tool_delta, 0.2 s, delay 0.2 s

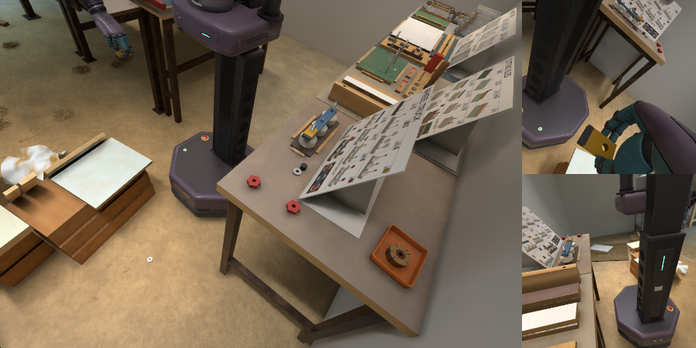R -461 584 997, 0 100 0, 82 0 -57, 25, tips 15 25 124, 23 65 126, 6 64 125, -10 43 56, -22 42 51. Base. Camera 1412, 13 78 61, 99 -17 0

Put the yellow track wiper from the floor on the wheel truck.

R500500453500500500485t502520494i498489497m500490496r500499500l500500500 B500500500
